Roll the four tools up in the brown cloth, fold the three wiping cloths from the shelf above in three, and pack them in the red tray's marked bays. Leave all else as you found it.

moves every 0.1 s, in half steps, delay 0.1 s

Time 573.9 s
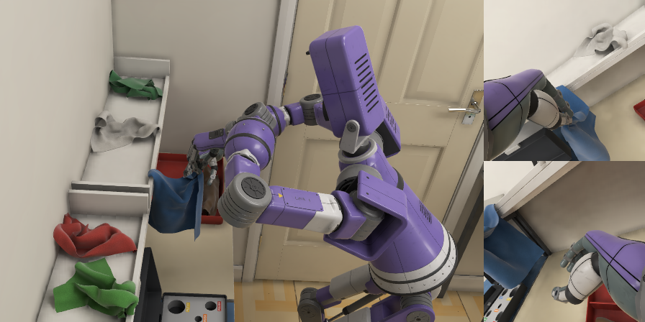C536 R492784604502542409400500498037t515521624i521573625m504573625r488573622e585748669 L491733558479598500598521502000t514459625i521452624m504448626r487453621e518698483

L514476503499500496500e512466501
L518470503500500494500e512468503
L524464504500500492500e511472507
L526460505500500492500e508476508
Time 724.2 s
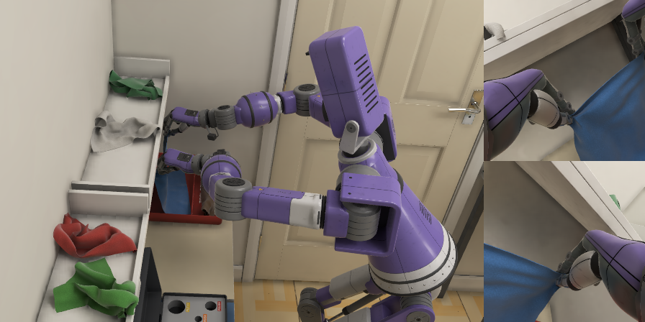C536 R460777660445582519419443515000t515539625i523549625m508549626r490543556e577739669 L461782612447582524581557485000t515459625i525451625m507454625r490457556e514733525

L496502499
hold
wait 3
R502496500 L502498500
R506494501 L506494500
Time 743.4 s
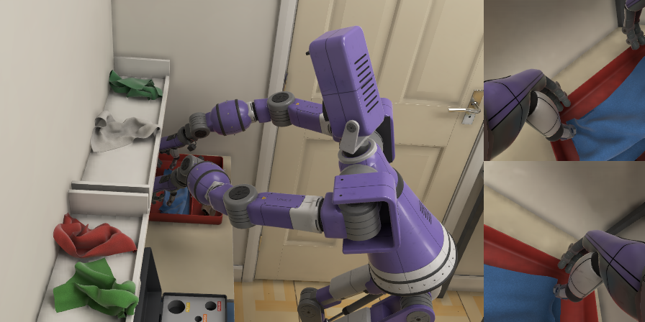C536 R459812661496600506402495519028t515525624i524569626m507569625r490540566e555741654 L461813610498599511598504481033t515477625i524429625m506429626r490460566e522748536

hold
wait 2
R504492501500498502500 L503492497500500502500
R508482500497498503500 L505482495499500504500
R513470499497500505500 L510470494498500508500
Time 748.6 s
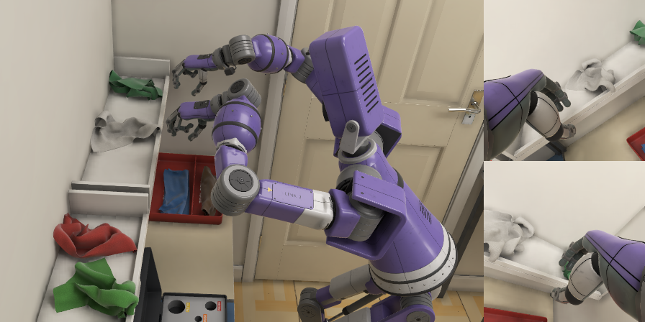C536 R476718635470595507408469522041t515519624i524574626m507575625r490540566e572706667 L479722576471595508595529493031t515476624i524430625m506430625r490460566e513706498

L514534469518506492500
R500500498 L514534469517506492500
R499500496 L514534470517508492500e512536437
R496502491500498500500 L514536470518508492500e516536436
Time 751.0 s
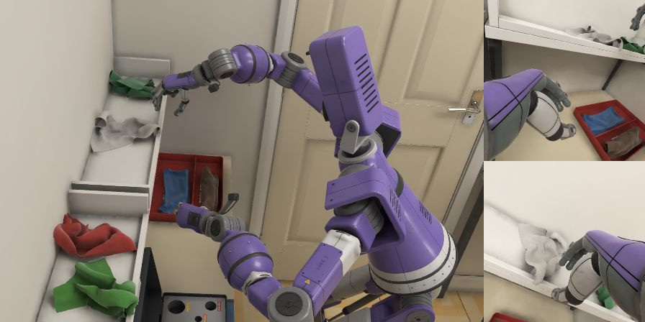C536 R464724611475597503404475509041t515519624i524575626m507575625r490540566e555705655 L490768549508562578599506485031t515476625i524430625m506430625r490460566e547740442

R487516480500496498500 L503544482518504492500
R487518480500496498500e487500486 L504546484519506490500
R486516482e490498489 L507540489518506492500e490474498
R489512485498498500500 L502532486516502496500e479458501
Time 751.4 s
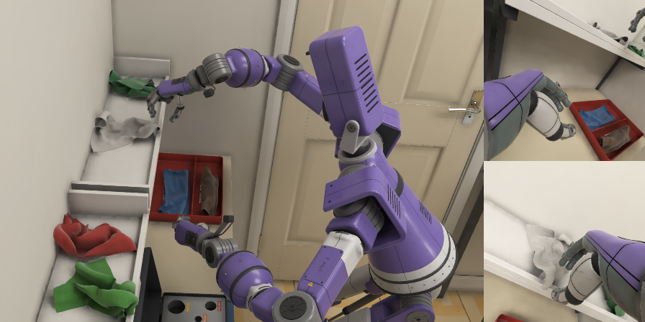C536 R461727607477597502403477506041t515519624i524575626m507575625r490540566e552706652 L491777545514550585598502482031t515476625i524430625m506430625r490460566e550741440

R492508490 L499522487509500496500e477456502
R494506492500498500500 L499516489505500495500e478458507
L501510494503500497500e484472506
hold
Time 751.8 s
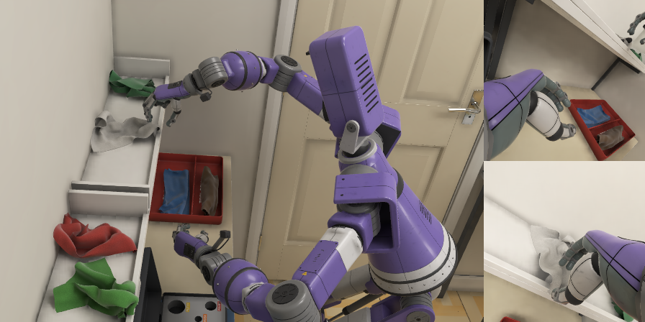C536 R459729605477597501403477505041t515519624i524575626m507575625r490540566e550706650 L491782543517542589598501481031t515476625i524430625m506430625r490460566e546732441

L502504500
hold
R500502500
R500506500 L500500500
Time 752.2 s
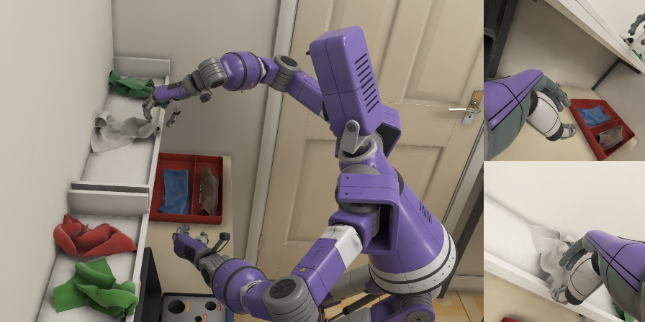C536 R459729604477597501403477505041t515519624i524575626m507575625r490540566e550706650 L491783543517542589598500482031t515476625i524430625m506430625r490460566e545731441

R500510500
R500512500
R500512500
R500512502
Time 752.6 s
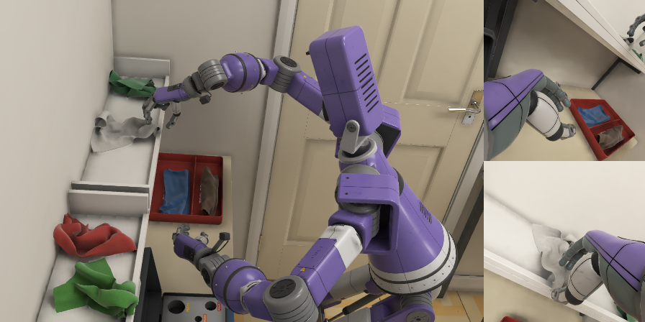C536 R459731604477597501403477505041t515519624i524575626m507575625r490540566e550707650 L491783543517542589598500482031t515476625i524430625m506430625r490460566e545731441

R498512501
R498512500
R498512500
R500512500
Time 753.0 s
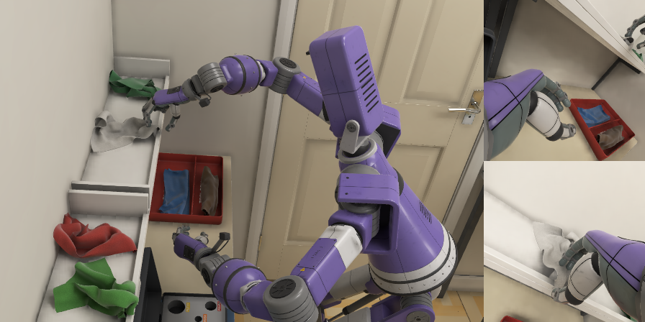C536 R458734605477597501403477505041t515519624i524575626m507575625r490540566e550708650 L491782543517542589598500482031t515476625i524430625m506430625r490460566e545731441

R500512500
R500510500
hold
hold
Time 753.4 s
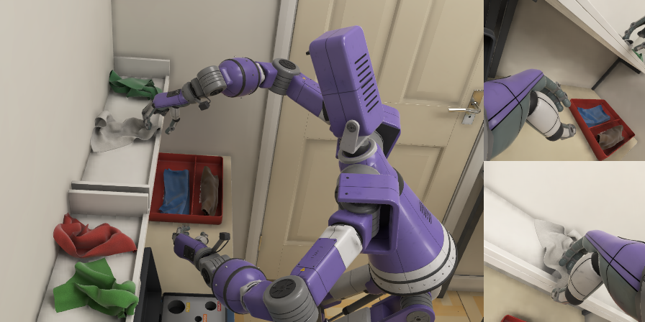C536 R458736605477597501403477505041t515519624i524575626m507575625r490540566e550710651 L491783543517542589598500482031t515476625i524430625m506430625r490460566e545731441

R500500500499498498500
hold
R500500500500500500500
Rt500505500i500494500m500495500
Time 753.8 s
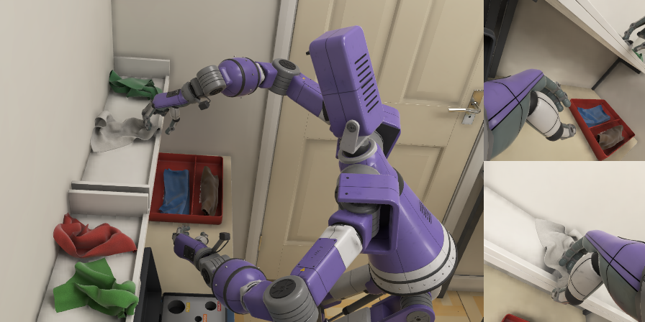C536 R458736605478598501403478504041t515519624i524575626m507575625r490540566e550710651 L491783543517542589598500482031t515476625i524430625m506430625r490460566e545731441

hold
Rt500505500i500494500m500495500
Rt500504500i500494500m500495500
Rt500503500i500494500m500495500
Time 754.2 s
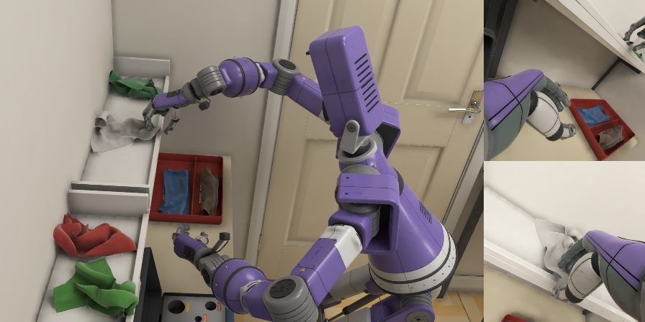C536 R458736605478597501403478505032t515523624i524569626m507571625r490540566e550710651 L491783543517542589598500482031t515476625i524430625m506430625r490460566e545731441

Rt500503500i500494500m500495500
Rt500504500i500494500m500495500
Ri500494500m500495500
Rt499504500i500494499m500495500
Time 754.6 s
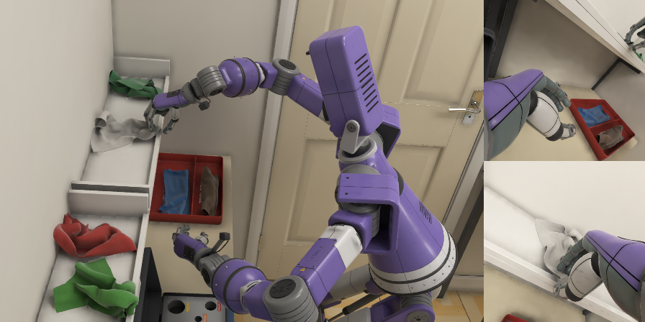C536 R458736605478597501403478505022t516527624i524562626m507565625r490540566e550710651 L491783543517542589598500482031t515476625i524430625m506430625r490460566e545731441

Rt499504500i500493499m500495500
Rt500504500i500494500m500495500
Rt500504500m500495500
Rt500504500i500495500m500495500
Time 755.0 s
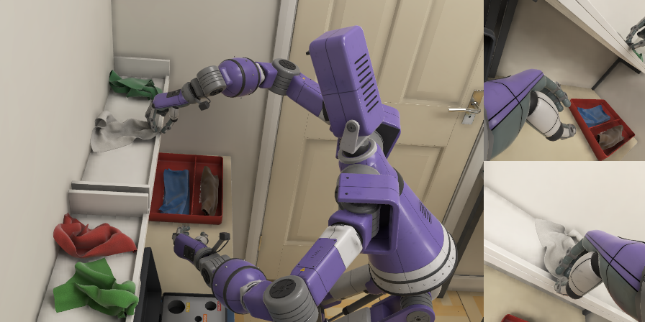C536 R458736605478597501403478505010t515531624i524555625m507559625r490540566e550710651 L491783543517542589598500482031t515476625i524430625m506430625r490460566e545731441

Rt500505500i500493499m500494500
Rt500505500m500494499
Rt500506500m499493499
Rt500507500m499492499
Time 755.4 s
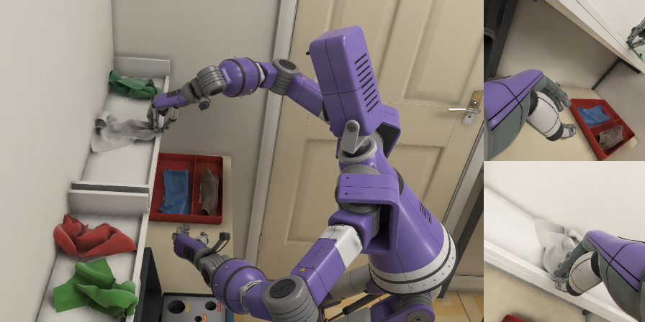C536 R458736605477597501403477505002t515534625i524549625m507554626r490540566e550710651 L491783543517542589598500482031t515476625i524430625m506430625r490460566e545731441

Rt500508499m499497499
Rt501512496i498496498m499492496
Rt502521492i497492497m499488493r500500497
Rt503528488i496489495m499484491
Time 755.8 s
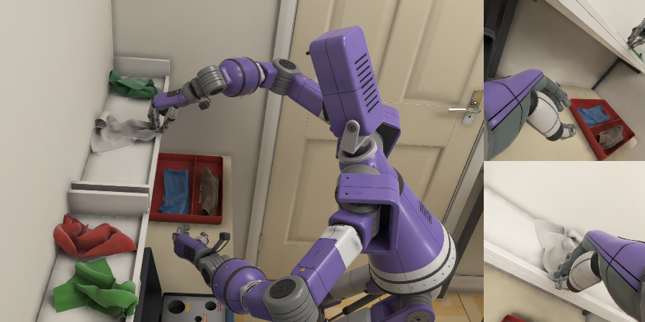C536 R459736604477597501403477505000t515536626i524547625m506553627r490540566e550710651 L491783543517542589598500482031t515476625i524430625m506430625r490460566e545731441

Rr500500497
Rr500500497
Ri495492496m502487493
Rt505523490r500500497
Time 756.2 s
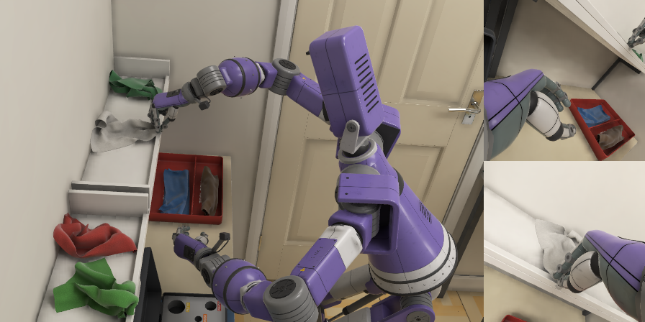C536 R458736604477597501403477505000t513540624i525545624m502551626r490540561e550710651 L491783543517542589598500482031t515476625i524430625m506430625r490460566e545731441

Rr500501497
Ri495491496
Rr500501498
Rr500501498
hold
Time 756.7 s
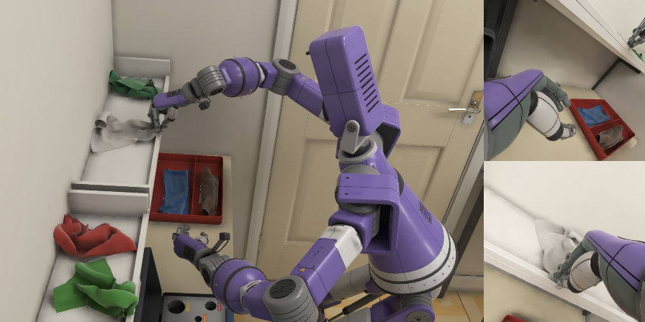C536 R458736604477597501403477504000t512541624i524546624m502551626r490541558e550710651 L491783543517542589598500482031t515476625i524430625m506430625r490460566e545731441

Rr500501499
R501502502r500501499
R504500501
R506498501
R510496502
R512494501
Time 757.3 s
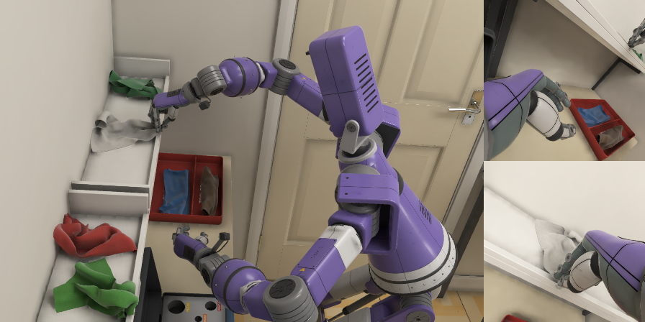C536 R459736604477597501403477505000t512541624i524546624m502551626r490543556e550710651 L491783543517542589598500482031t515476625i524430625m506430625r490460566e545731441

R512492501
R512492501
R513490499
R513488499
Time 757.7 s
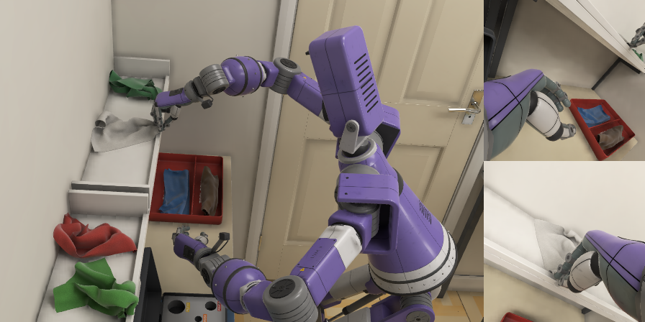C536 R461735605478597501403478505000t513541624i524546624m502550626r490543556e551709652 L491783543517542589598500482031t515476625i524430625m506430625r490460566e545731441

R512490501
R512490503
R512492501
R511490499
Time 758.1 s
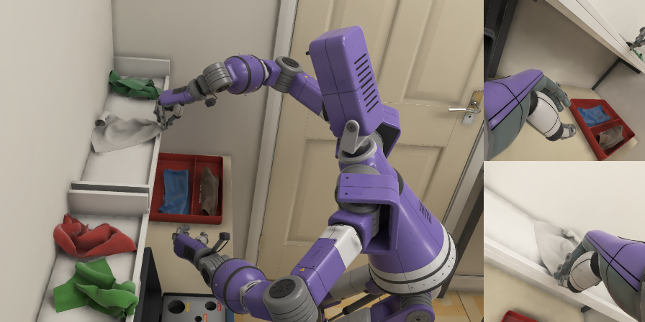C536 R463733605477597501403477505000t513541624i524546624m502550626r490543556e553709653 L491783543517542589598500482031t515476625i524430625m506430625r490460566e545731441

R513490499
R512490501t505522491
R512492501
R508494500
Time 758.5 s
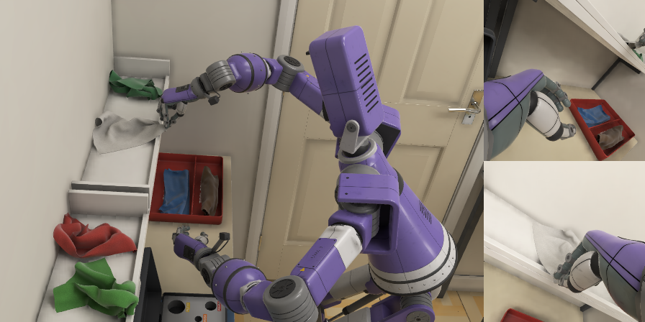C536 R465731605477597501403477505000t513541624i524546624m502550626r490543556e554708654 L491782543517542589598500482031t515476625i524430625m506430625r490460566e545731441

R508492500
R506494500
R504496499
R502498500
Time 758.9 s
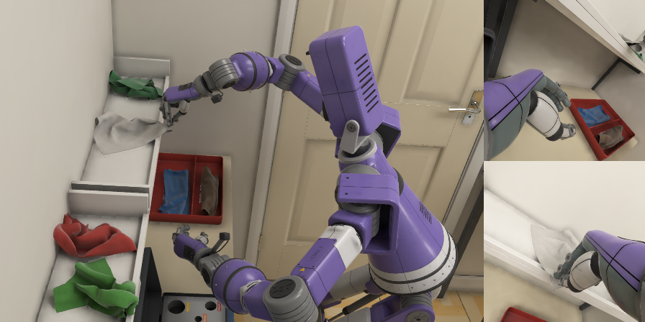C536 R467730605478597501403478505000t513542624i524546624m502550626r490543556e554707655 L491783543517542589598500482031t515476625i524430625m506430625r490460566e545731441

hold
hold
hold
R500498498
R502496499
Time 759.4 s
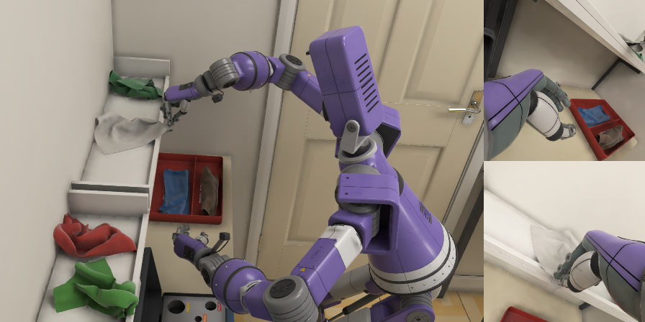C536 R467730605478597501403478505000t513542624i524546624m502550626r490543556e555707655 L491783543517542589598500482031t515476625i524430625m506430625r490460566e545731441

R504494499
R506492500
R506490500
R506490500
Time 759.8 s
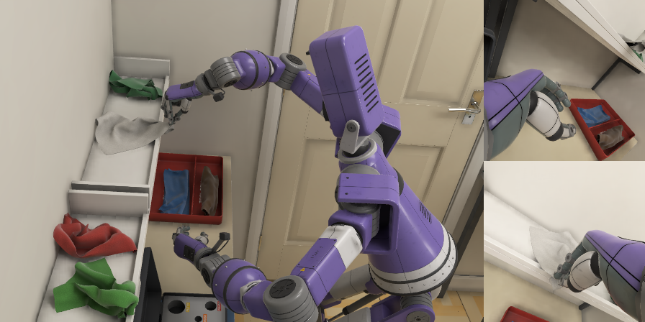C536 R468728605477597501403477505000t513542624i524546624m502550626r490543556e555707655 L491783543517542589598500482031t515476625i524430625m506430625r490460566e545731441

R506490500
R506490500
R506488500
R506488500
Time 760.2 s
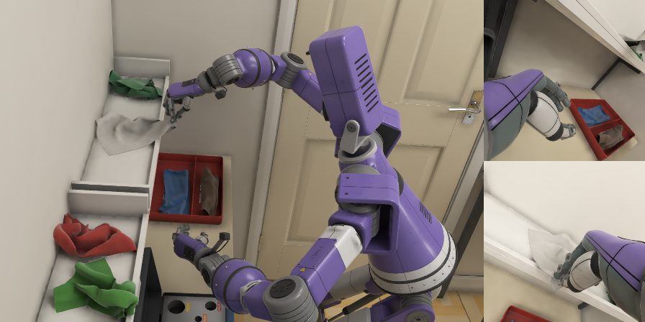C536 R469726605478597501403478505000t513542624i524546624m502550626r490543556e555706655 L491783543517542589598500482031t515476625i524430625m506430625r490460566e545731441

R506490500
R506490500
R507488498
R507488498
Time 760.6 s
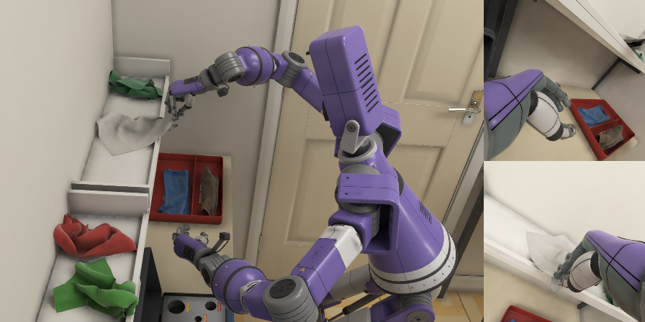C536 R471724604478597501403478505000t513542624i524546624m502550626r490543556e556705655 L491783543517542589598500482031t515476625i524430625m506430625r490460566e545731441

R507490498
R506490500e506488501
R506490500
R506490500
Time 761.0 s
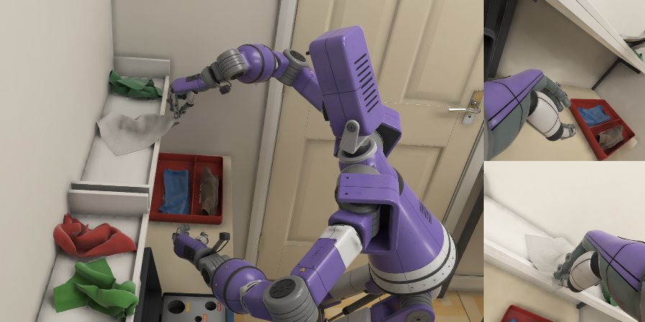C536 R472722604478597501403478505000t513542624i524546624m502550626r490543556e556703655 L491783543517542589598500482031t515476625i524430625m506430625r490460566e545731441

R506490500
R506490500
R506490500
R506490500
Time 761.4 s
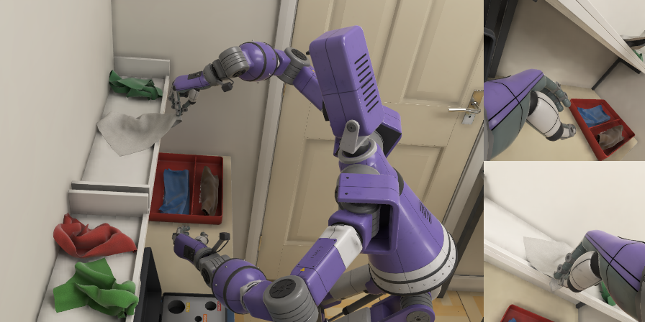C536 R473720604478597501403478505000t513542624i524546624m502550626r490543556e557702655 L491783543517542589598500482031t515476625i524430625m506430625r490460566e545731441

R506488500
R506488500
R506488500
R506490500
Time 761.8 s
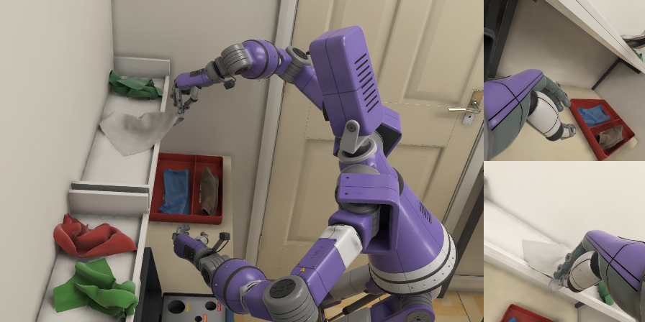C536 R475717604478597501403477505000t513542624i524546624m502550626r490543556e557701655 L491783543517542589598500482031t515476625i524430625m506430625r490460566e545731441

R506490500
R506490500
R506490500
R504492499
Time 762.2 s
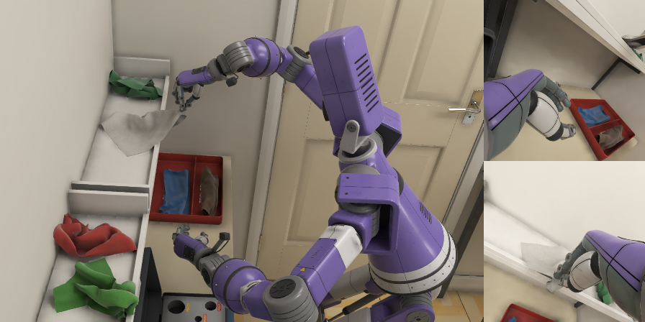C536 R476715604478597501403478505000t513542624i524546624m502550626r490543556e558700655 L491783543517542589598500482031t515476625i524430625m506430625r490460566e545731441

R502494499
hold
hold
hold
R502490499
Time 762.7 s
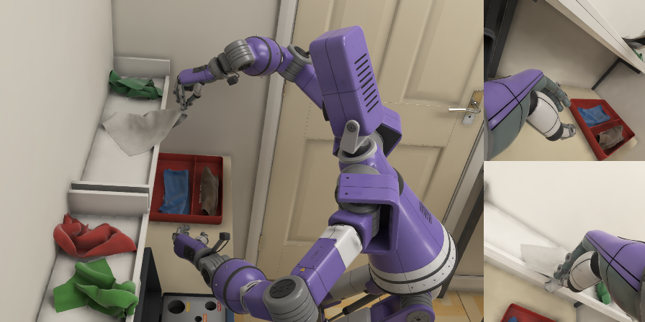C536 R476714603478597501403478505000t513542624i524546624m502550626r490543556e558700655 L491783543517542589598500482031t515476625i524430625m506430625r490460566e545731441

R507480498500500502500
R511464497501500504500
R514456495500500506500
R516446494500500506500
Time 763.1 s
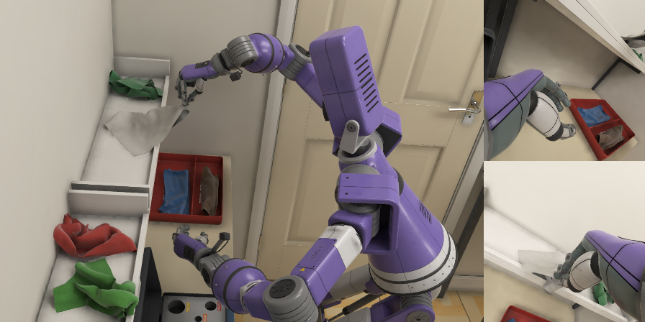C536 R478709603476597501403476505000t513542624i524546624m502550626r490543556e558698655 L491783543517542589598500482031t515476625i524430625m506430625r490460566e545731441

R516440494500500506500e510470494
R518440494500500506500e510468492
R518440492500500508500e508472492
R518438492500500508500e508474492
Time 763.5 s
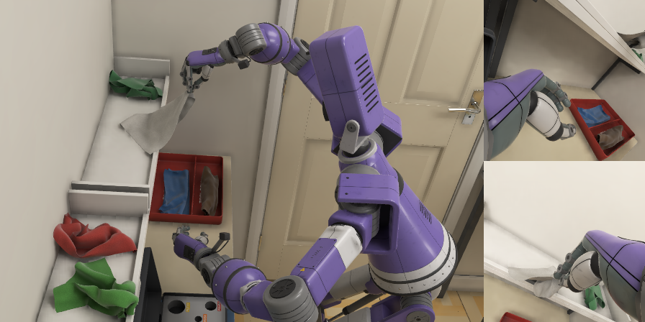C536 R481697602471596501404471505000t513542624i524546624m502550626r490543556e560693654 L491783543517542589598500482031t515476625i524430625m506430625r490460566e545731441

R518438494500502508500
R518438494500502508500
R520438493500500508500
R521440491500500506500
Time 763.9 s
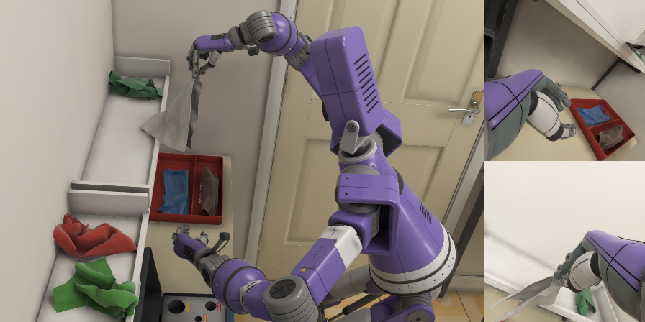C536 R485685600465594502406465505000t513542624i524546624m502550626r490543556e561687652 L491782543517542589598500482031t515476625i524430625m506430625r490460566e545731441

R523440491500500506500
R523440491502500509500e498484485
R522440493502500509500
R523442491500500506500
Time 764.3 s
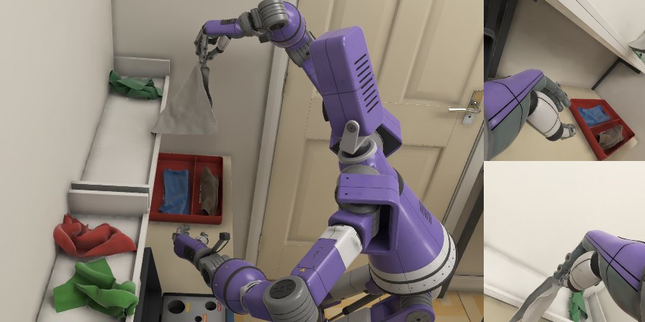C536 R489672599460592502408460505000t513542624i524546624m502550626r490543556e562683649 L491783543517542589598500482031t515476625i524430625m506430625r490460566e545731441

R525448492500500506500
R528476489
R528508489500500500500
R521538489499500496500
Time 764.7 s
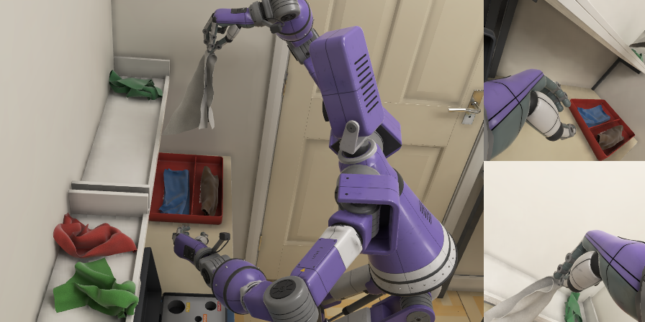C536 R494664597457590503410457505000t513542624i524546624m502550626r490543556e563679647 L491782543517542589598500482031t515476625i524430625m506430625r490460566e545731441

R513554489500500494500
R510560492500500492500
R510562492500500492500e500520516
R508562492498500491500e500518515
